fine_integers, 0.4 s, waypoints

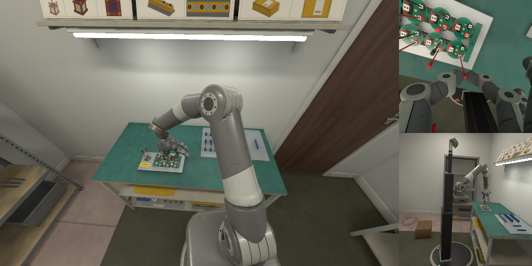R 541 257 160, 1 -11 -99, 10 -99 11, 1, tips 0 -15 175, 30 97 175, 0 10 178, -30 97 175. Base. Head -7 46. Camera 20 147 896, 69 -9 -72, -12 -99 0
54100,25680,16033,30275,1485,100,111,0,-1467,17518,3034,9732,17507,0,974,17794,-3034,9676,17540,0,0,0,-1234,7991

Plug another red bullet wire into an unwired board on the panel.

54033,25688,15736,30272,1493,112,0,0,-996,17317,3034,9695,17513,0,244,17479,-3034,9687,17531,0,0,4,-1235,7985
